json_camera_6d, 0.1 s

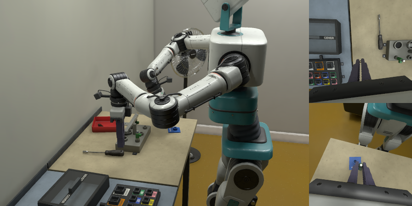R 82 93 1810, 44 86 24, -13 33 -93, 15. L -132 159 1452, 0 93 37, 10 -37 92, 7. Base. Camera 1588, 0 -93 -37
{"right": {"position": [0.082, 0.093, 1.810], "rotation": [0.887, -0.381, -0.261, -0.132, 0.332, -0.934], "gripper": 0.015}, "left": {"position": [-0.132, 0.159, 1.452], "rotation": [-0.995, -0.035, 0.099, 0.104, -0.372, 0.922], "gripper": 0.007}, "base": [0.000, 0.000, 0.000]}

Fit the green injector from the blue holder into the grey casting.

{"right": {"position": [0.082, 0.088, 1.808], "rotation": [0.885, -0.384, -0.261, -0.131, 0.332, -0.934], "gripper": 0.000}, "left": {"position": [-0.132, 0.159, 1.452], "rotation": [-0.995, -0.035, 0.098, 0.104, -0.372, 0.922], "gripper": 0.000}, "base": [0.000, 0.000, 0.000]}
